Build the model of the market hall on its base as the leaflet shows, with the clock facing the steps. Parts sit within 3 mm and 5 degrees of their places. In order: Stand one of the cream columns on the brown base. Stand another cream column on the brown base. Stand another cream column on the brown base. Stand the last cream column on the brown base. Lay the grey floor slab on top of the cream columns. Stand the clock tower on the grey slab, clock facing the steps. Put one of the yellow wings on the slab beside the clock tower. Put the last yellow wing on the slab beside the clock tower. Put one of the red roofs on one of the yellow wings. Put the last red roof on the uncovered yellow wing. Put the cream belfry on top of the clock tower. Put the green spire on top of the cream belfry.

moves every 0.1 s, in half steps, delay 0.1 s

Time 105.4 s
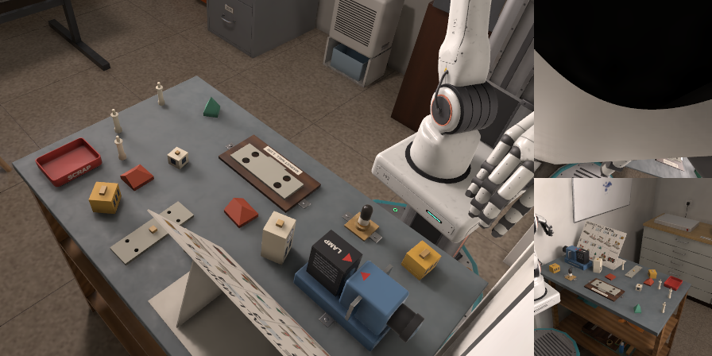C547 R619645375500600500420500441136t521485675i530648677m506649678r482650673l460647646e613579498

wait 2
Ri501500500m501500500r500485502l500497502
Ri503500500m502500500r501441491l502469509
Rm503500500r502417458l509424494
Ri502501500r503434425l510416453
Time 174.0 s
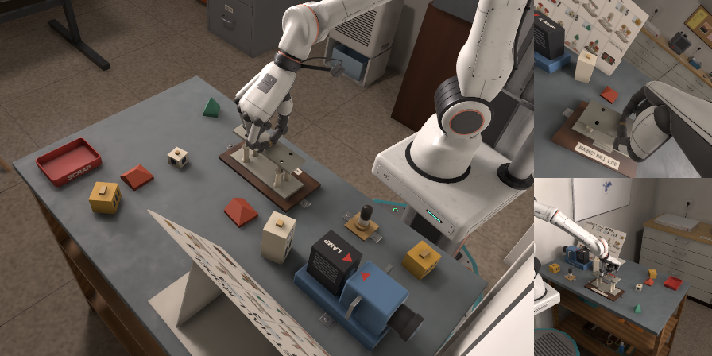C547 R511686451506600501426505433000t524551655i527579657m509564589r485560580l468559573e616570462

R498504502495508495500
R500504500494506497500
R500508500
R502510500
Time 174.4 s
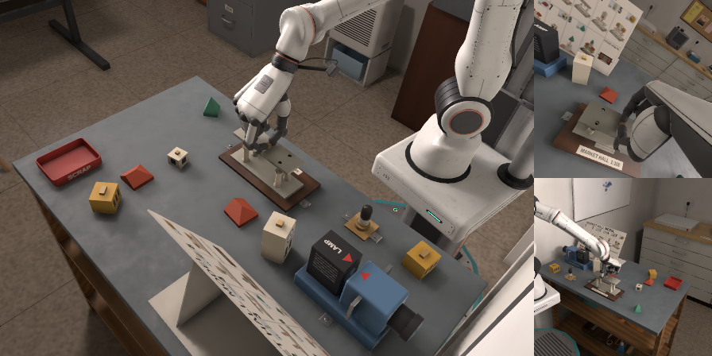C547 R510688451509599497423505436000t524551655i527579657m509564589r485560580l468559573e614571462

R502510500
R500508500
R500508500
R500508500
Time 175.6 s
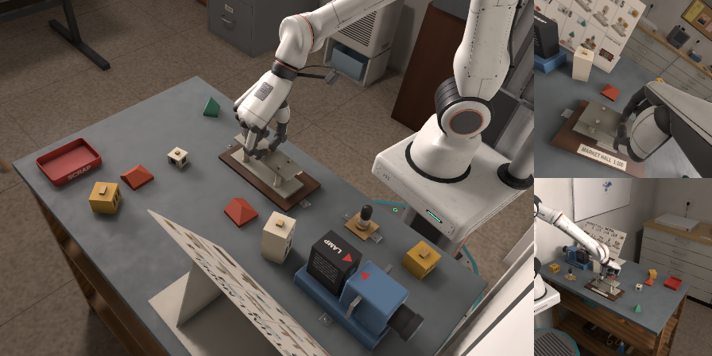C547 R510693451509600497424505436000t525550655i527579657m509564589r486561580l468559573e611571463

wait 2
Rt502507497i501493496
R500500498t501503499i500497498
Rt500499500i500501500
hold
Rt500498500i500502500
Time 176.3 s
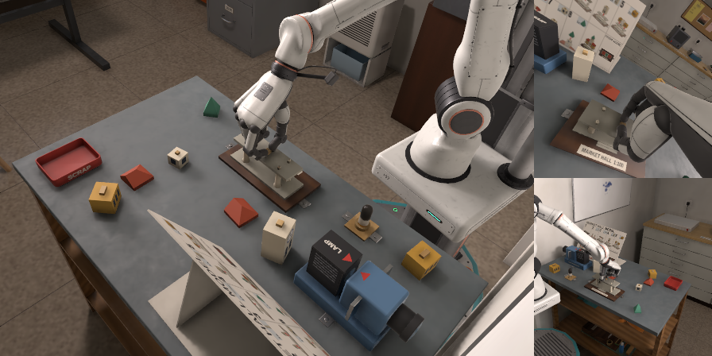C547 R510693451509600497424505436000t525550655i527579657m509564589r486561580l468559573e611571463

Rt500497500i500503500
Rt500496500i499505500m500500501r500500501l500500501
Rt500493500i499509500m500499507r500500504l500500504
Rt500496500i499507500m500497510r500498505l500499505
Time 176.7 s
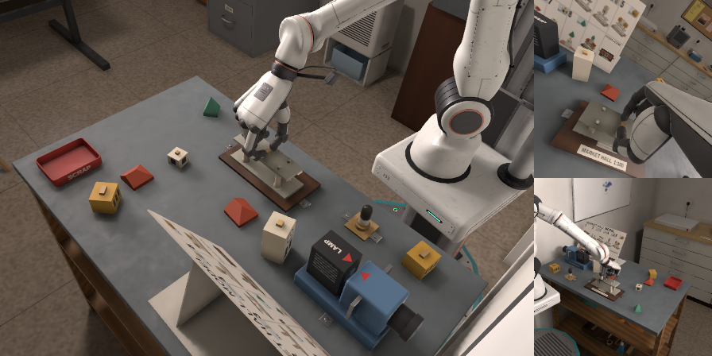C547 R510693451509600497424505436006t525546655i526584657m509564590r486561580l468559573e611571463

Ri499504500m500498511r500497509l502497508
Rm500500508r500499506
Ri499500499m500501505r500501505l501500502
Rr500500503l500500503
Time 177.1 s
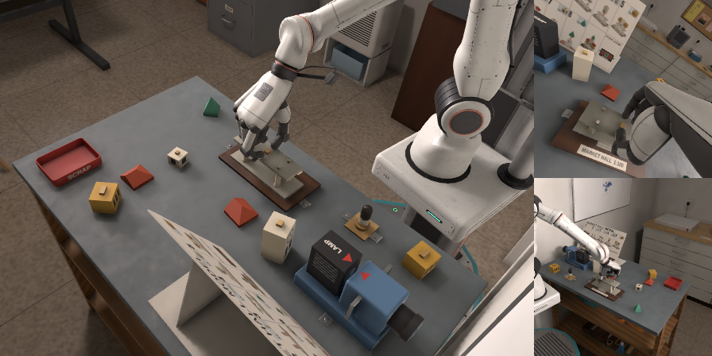C547 R510693451509600497424505436012t525543655i525590657m509561603r486559589l470556582e611571463

Rm500500502
Rr500499502
Rr500499502l501499501
hold
R502486500r500499501
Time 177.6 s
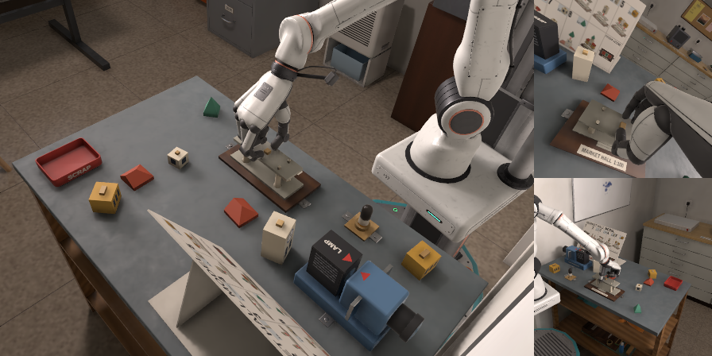C547 R510693451509600497424505436012t525543655i525590656m509561605r486558593l470555585e611571463

R502470500
R500458500
R500452500
R500464500
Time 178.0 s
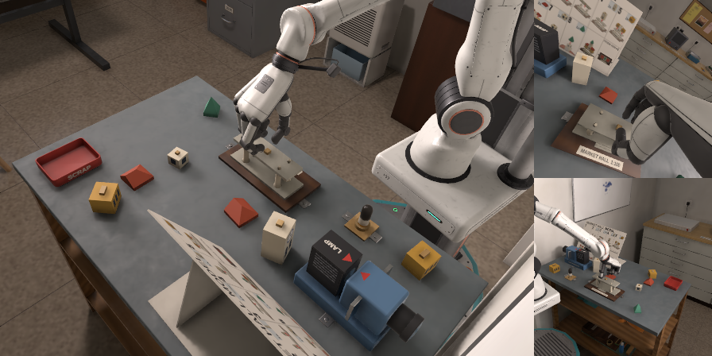C547 R510686451509600497423505436012t525543655i525590656m509561605r486557594l470555585e614571462

R500484500
hold
hold
hold
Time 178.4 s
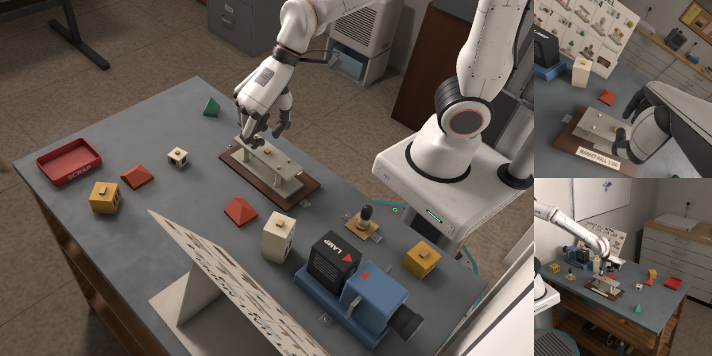C547 R510683451509600497423505436012t525543655i525590656m509561605r486557594l470555585e616570462

Rt500498503i500503505m500500503
Rt500488513i498517516m499503522
Rt500469521i503538521m497527554
Rt498453516i504548512m499560563
Rt499460506i507533503m501571542
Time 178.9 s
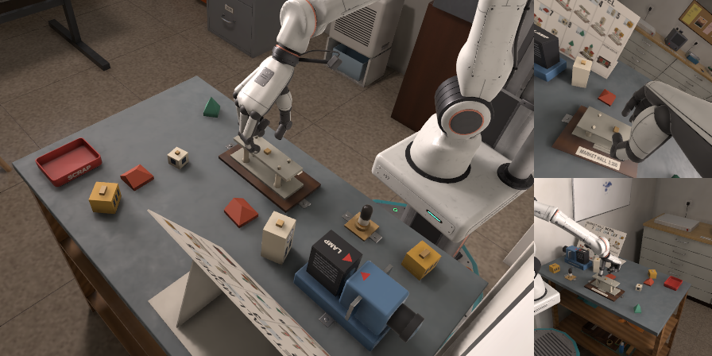C547 R510683451509600497423505436041t525527670i524613675m507567636r486557594l470555585e616570462

Rt497475498i507513500m503550514
Ri505505500m502530502
hold
Ri501503499m500507500
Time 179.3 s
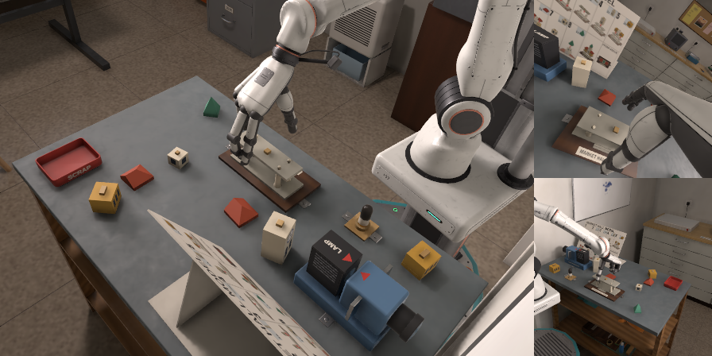C547 R510683451509600497424505436136t521486675i533646678m509642678r486557594l470555585e616570462

hold
R502488498500506500500t500511502i500494501m500495500
R503468494502516502500t500517502i500488501m500489500
R504456480502524502500t500515501i500487501m500489500
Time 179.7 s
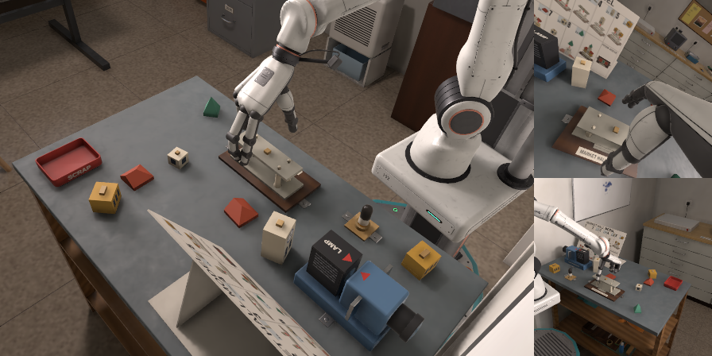C547 R510682451509599496422505437136t521488676i533646678m509647678r486557594l470555585e617570462

R508460459502530502500t500510500i500490500m500489500
R510470447502532502500t500510500i500490500m500489500
R508478445502530502500t500512500i500491500m500489500
R508488447502526502500t500511500i500490500m500488500
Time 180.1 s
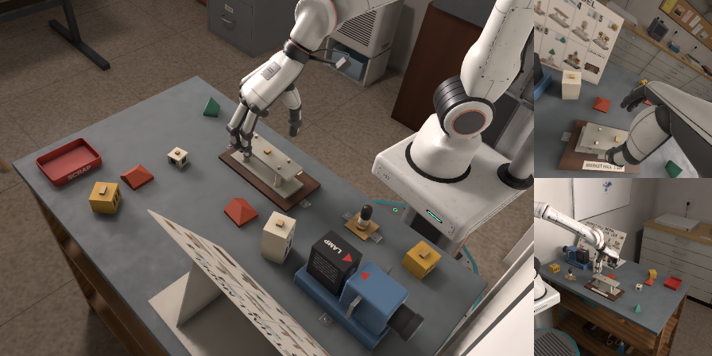C547 R511674443507600496411504456103t521506677i533630679m509631678r486557594l470555585e630570460

R508496447502524502500t500509500i500490500m500488500
R508498445502524502500t500508500i500490500m500488500
R506496444502524502500t500507500i500490500m500495500
R506498444500522502500t500501500i500496500m500494500
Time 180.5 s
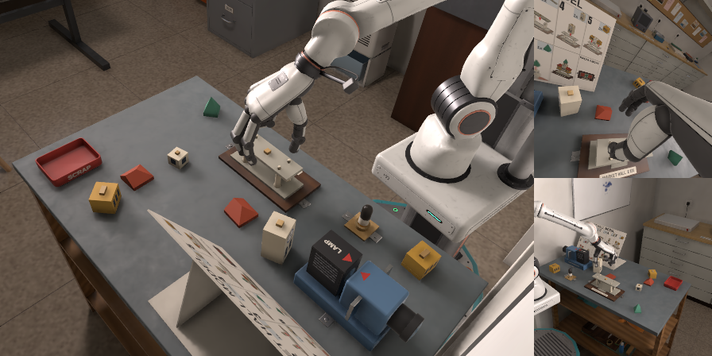C547 R513672431505600497404504474075t521519677i533616679m509616678r486557594l470555585e635571462

R508498445500522500500t500502500i500497500
R508498445500524500500t500502499i500498499m500497499r500500499l500501499
R506498446502524502500t500500499r500501500l500501500
R507500440502526502500t501500500r500501500
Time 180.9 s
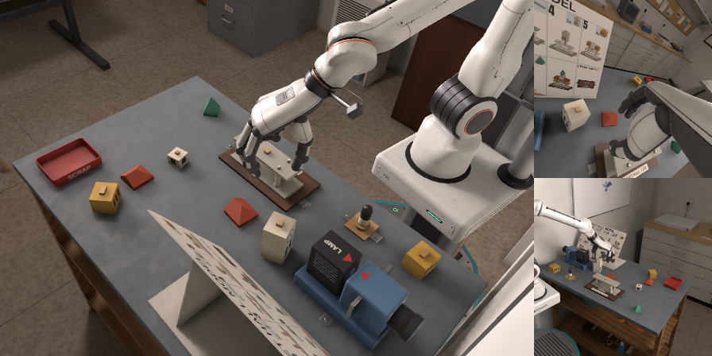C547 R514672419503600497400503491065t521523677i533610678m509610678r486557594l470555584e634571464

R509500430502530500500t500500501r500500501
R508500422502534500500t500501500r500499500
R507506426504536503500l501499500
R509516430504540501500
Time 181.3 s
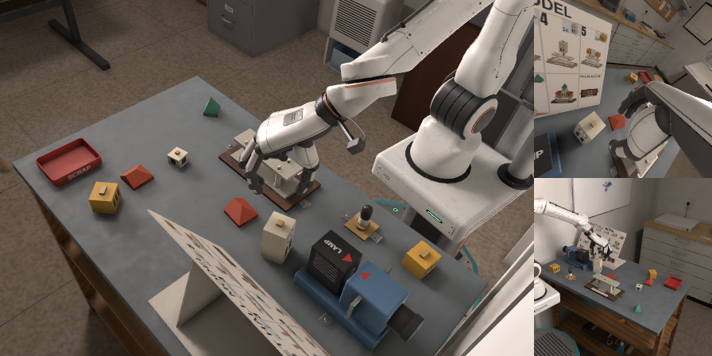C547 R516672404501600498401502514065t521523677i533609678m509610677r486557594l469556585e626570462

R505524448502538500500
R503528474502530500500
R501522492500518498500
hold
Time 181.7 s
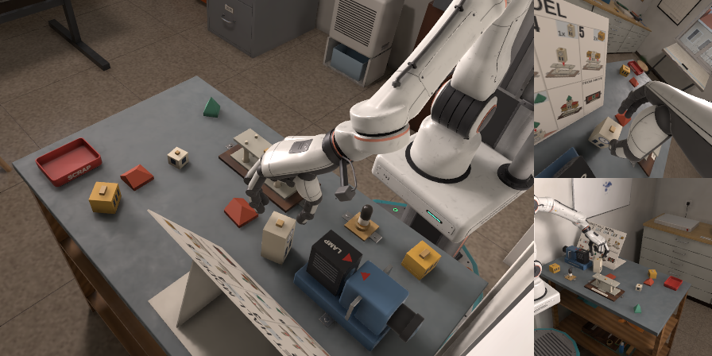C547 R516676393499600501409499541064t521524676i533609678m509610677r486557594l470555585e616571451

R502500502500500500500
hold
hold
hold
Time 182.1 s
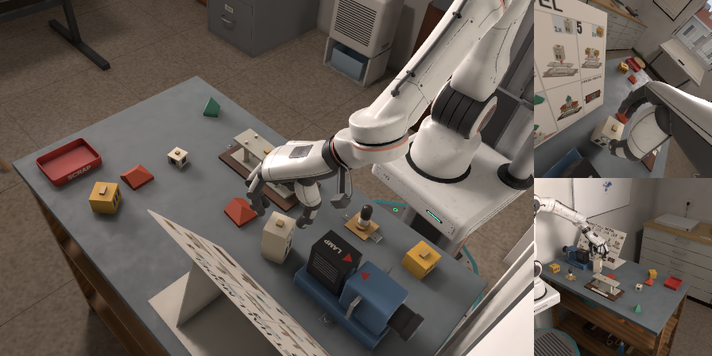C547 R517678392500600501410500543064t521524676i533609678m509610677r486557594l470555585e615571450

hold
hold
R498512502498500500500t500502500i500498500m500498500
R494528501t500504500i500499500r500501499l500500499
R496538501t500501500r500501500l500501500
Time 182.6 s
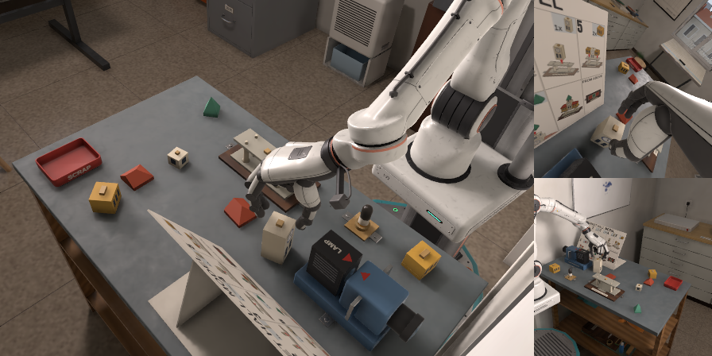C547 R516680392500600500410500543062t521525676i533608678m509609677r486557594l470555585e614571450

R500540502t500504500i500498500m500499500r500500499
R502536502t500499500i500499500r500500501l500500501
R500526502
R502512502
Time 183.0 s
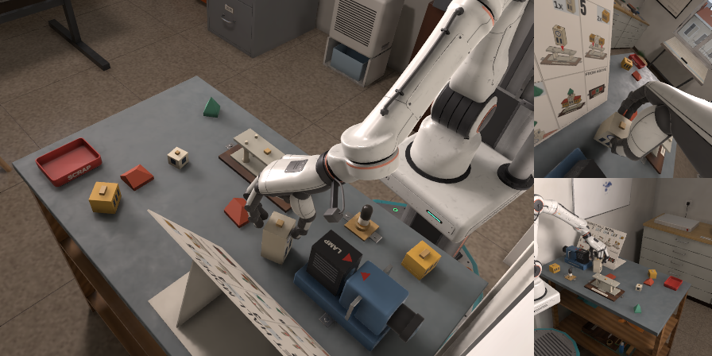C547 R516688392500600500410500543059t522527676i533607678m509608677r486557594l470556585e611572446

hold
hold
hold
Rt500502500i500498500m500498500
Rt500504500i500496500m500496500
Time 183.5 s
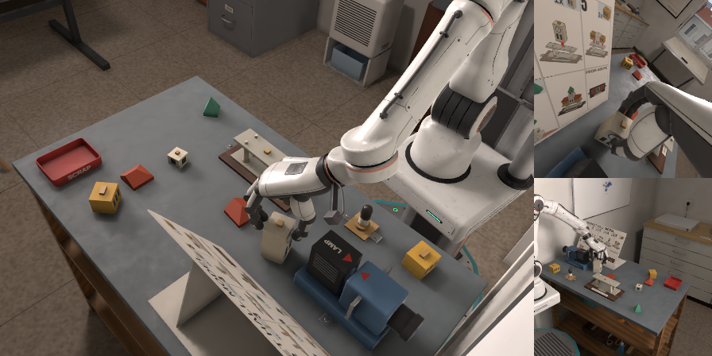C547 R516689392500600500410500543060t521526676i533607678m509607677r486557594l469555585e611572446

Rt500504500
Rt500504500i501496500m500496500
Rt500499500i501497500m500496500
Ri500497500m500496500
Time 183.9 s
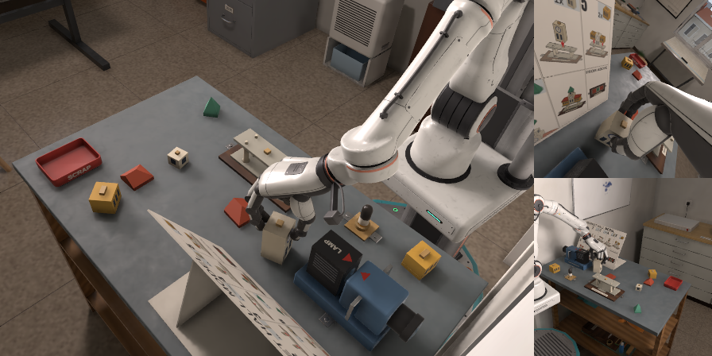C547 R516689392500600500410500543051t522529676i534602678m509602677r486557594l469555585e611572446

Ri500496500m500496500
Rm500496500
Ri500501500m500501500
Rt500508499i499499500m500499500r500500498l501500498
Rt501516498i499495499m500495498r500500496l501500496
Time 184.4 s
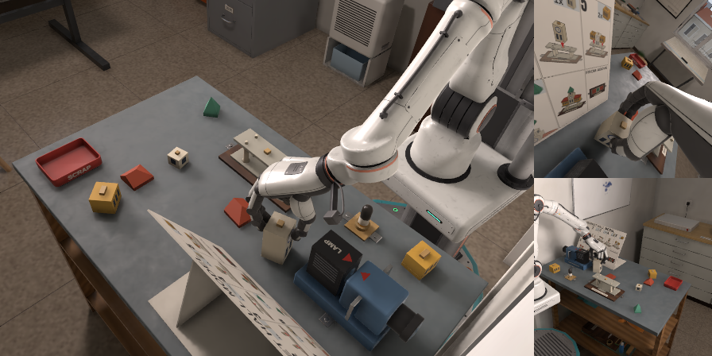C547 R516689392500600500410500543051t521527676i534600678m509599678r486557594l469555585e611572446

Rt501521496i499491498m500491497r500500496
R500496502t501518496r500500496l501501496
R500474500500498500500t501519496i499490498m499489497r500500496l501501496
R500446502498494500500r500500496
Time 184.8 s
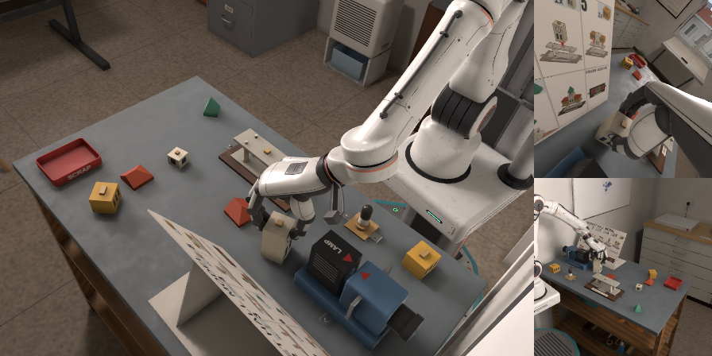C547 R516689392500600500410500543047t521531676i534599678m509599677r486557589l470556580e611572446

R499418506498484500500r500501496l500501497
R497408516500476500500m500490497r499501496l500501497
R494418533500470500500
R492442553500464500500r499501496l500501497
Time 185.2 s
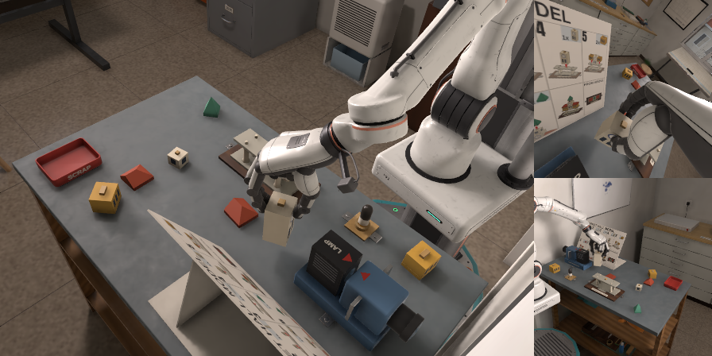C547 R515671395500600500404500530046t521531676i534599678m509598678r486558584l470558576e618570454

R490462565500464500500
R489474571500464500500
R489482573500464500500r500502499l500501499
R491484572500466500500
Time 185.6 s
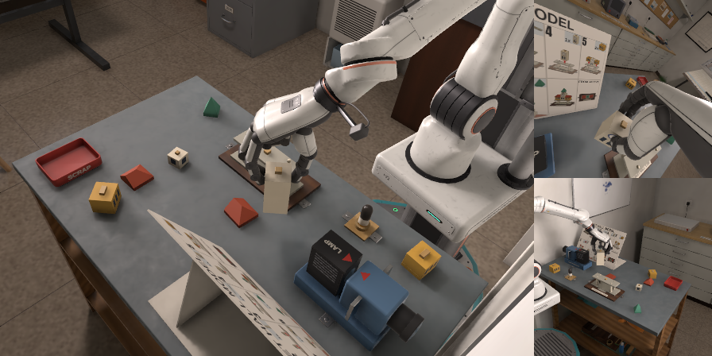C547 R513664409501600500400501502046t521531676i534599678m509599678r486558580l469559573e629570464

R492486568500468500500
R493488562500472500500r500502499
R495490560500474502500
R495488560500474502500
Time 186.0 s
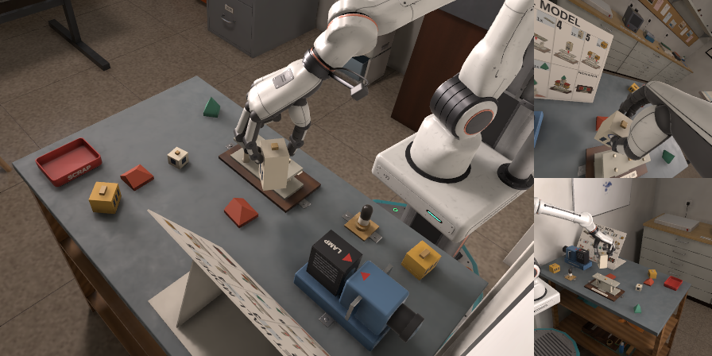C547 R512662423501600500402501479046t521531676i534599678m509599678r486561580l469559572e637571465

R495488560500472500500
R497492560500472500500
R496494564500470500500
R496496566502468500500
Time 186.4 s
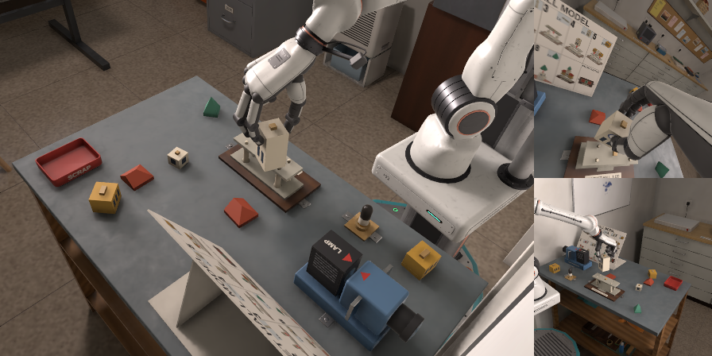C547 R511660436500600500409500459046t521531676i534599678m509598678r486561579l469559572e639571462

R497504562502466500500
R498514557500468500500
R499526540500474498500
R500532522502480498500
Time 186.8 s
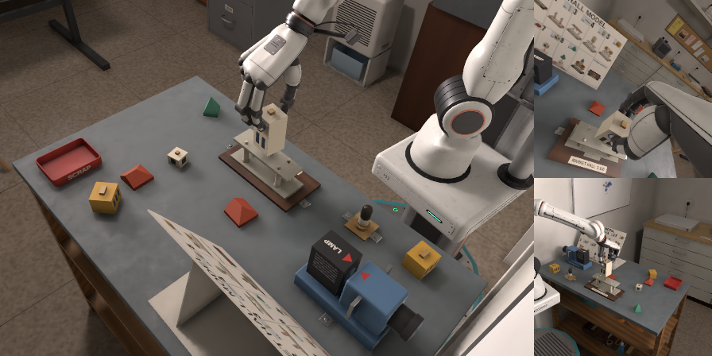C547 R510662449500600500422500438046t521531676i534599678m509598678r486561579l469559572e632570460

R501522508502488500500
hold
hold
hold
R500498500500500498500
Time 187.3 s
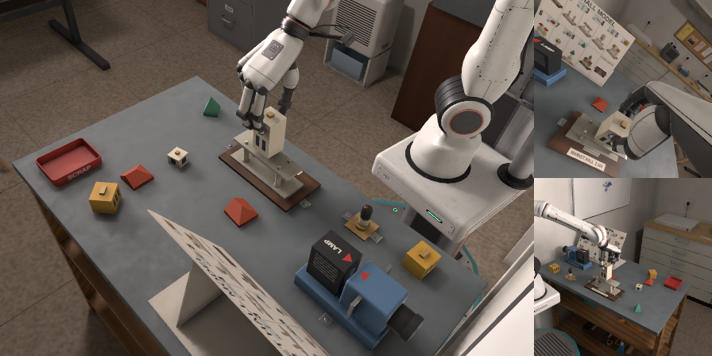C547 R510666451500600500427500432046t521531676i534599678m509598678r486561579l469559572e628570460

hold
hold
hold
R502500500500498502500
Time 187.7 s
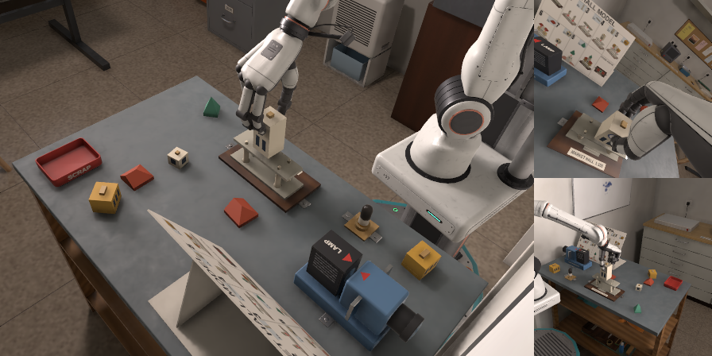C547 R510666451501600500427501432046t521531676i534599678m509598678r486561579l469559572e627570460

R502504500500496502500
R502508500500496502500
R502508500
R502508500
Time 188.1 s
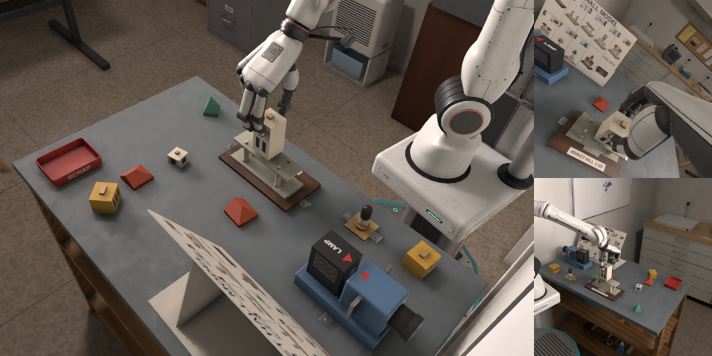C547 R510667451499600500428500430046t521531676i534599678m509598678r486561579l469559572e627570460

R502508500
R500510500
R500508500
R502506500
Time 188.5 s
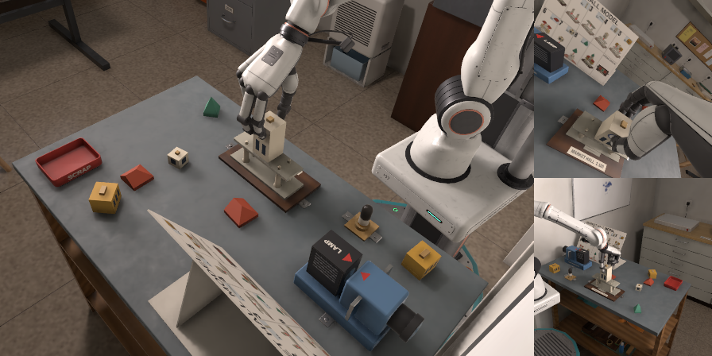C547 R510670451499600500428500430046t521531676i534599678m509598678r486561579l469559572e626570460

hold
R500498500
R500498500
hold
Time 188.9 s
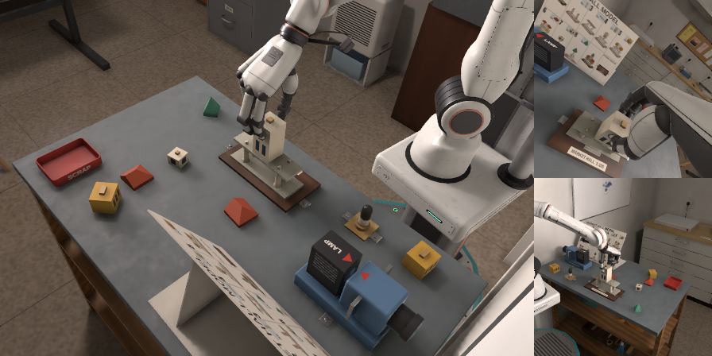C547 R510670451499600500428500430046t521531676i534599678m509599678r486561579l469559572e626570460

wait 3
R502500500t501516497i499492498m500491497
Rt500507499i500497499m500496499
Rt500499500i500501500m500501500
Rt500499500i500501500
Rt500499500i500502500m500502500
Rt500498500i500502500m500502500
Rt500496500i500505500m500505500r500500501l500500501
Rt500494500i500508500m500508500r500499502l500500504
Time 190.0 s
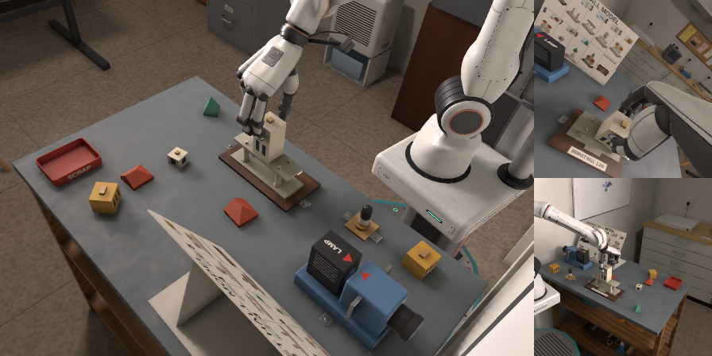C547 R510670451499600500428500430053t521528676i534602678m509602678r486561579l469559572e626570460

Rt500496500r500497508l501497507
Rr500498505l502495506
Rr500498509l501498506
Rr500499507l501499505
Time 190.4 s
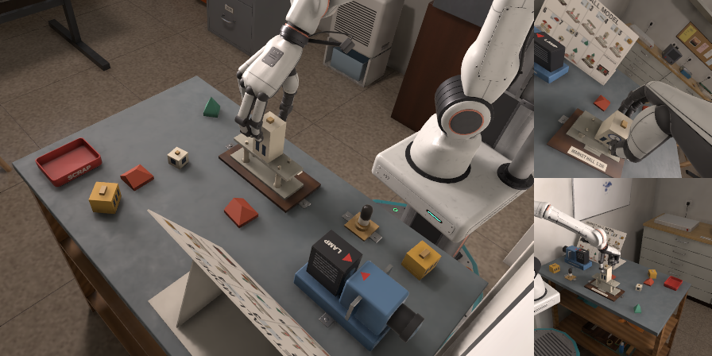C547 R510670451499600500428500430065t521523676i534609678m509609678r486558586l470555580e626570460

Rr500499506l501500503
Rl500500502
R500498500l500500501
R500480500
